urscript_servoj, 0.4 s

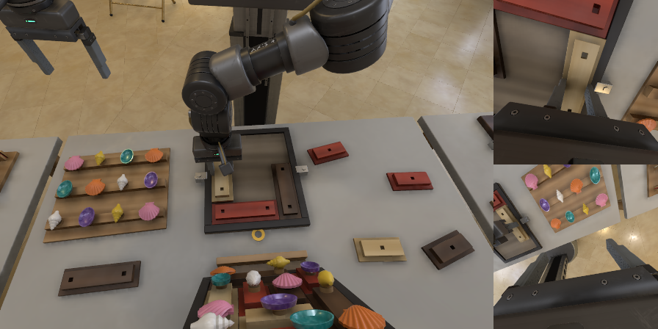R joints 125 54 -117 131 -79 17 164, 404 -349 1072, 0 0 -100, 0 -100 0, 110. L joints 83 -13 -113 75 -67 -1 8, 460 -64 821, 0 0 -100, 17 -99 0, 36. Torso joints 772. Camera 807 32 1393, -54 -4 -84, -9 100 1
servoj([2.1890, 0.9388, -2.0367, 2.2855, -1.3764, 0.2976, 2.8628]) # right
rq_move(0) # right
servoj([1.4401, -0.2234, -1.9802, 1.3014, -1.1743, -0.0215, 0.1437]) # left
rq_move(173) # left
set_torso([0.772])

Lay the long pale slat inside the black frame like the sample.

servoj([1.4243, -0.2309, -1.9918, 1.2767, -1.1634, -0.0250, 0.1299]) # left
rq_move(182) # left
